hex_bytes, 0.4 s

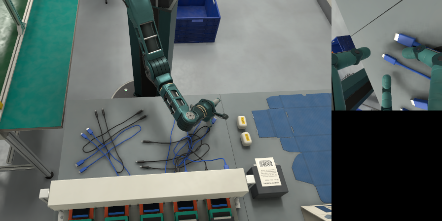R 240 1057 650, 30 84 46, -69 52 -49, 63, tips 0 -40 147, 34 19 147, -35 20 147. Base. Camera 1086, 4 85 52, 100 -4 0

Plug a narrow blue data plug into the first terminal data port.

88C7D07FA8008008008FF8008008008008017F2800800800800800800
